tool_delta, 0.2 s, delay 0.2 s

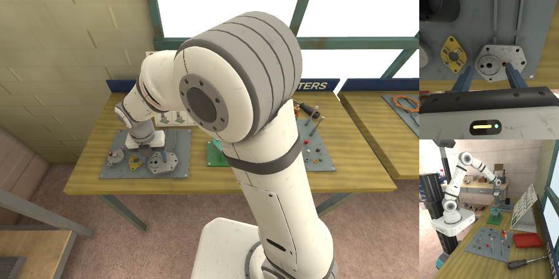R -197 557 352, 0 100 0, 100 0 8, 64. Camera 605, 0 79 62, 100 0 0

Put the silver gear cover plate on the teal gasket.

R499501515500500500500
